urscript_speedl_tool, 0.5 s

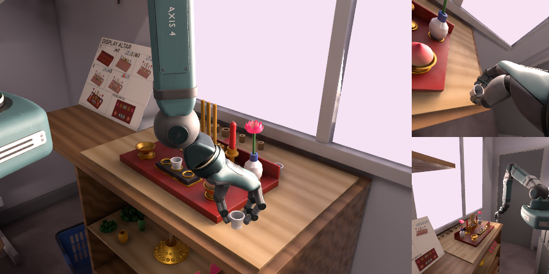R 63 434 567, 0 100 0, 99 0 15, 21, tips 15 29 124, 24 64 125, 7 65 125. Base. Camera 509, 0 42 91, 100 -1 0

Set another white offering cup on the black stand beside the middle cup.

speedl(in_tool([0.193, -0.118, -0.048, 0.00, -0.01, -0.51]), a=5)
rq_move(239)
set_thumb([0.000, 0.002, 0.000])
set_index([0.000, -0.002, 0.000])
set_middle([0.000, 0.000, 0.000])
set_base([0.000, 0.000, 0.000])
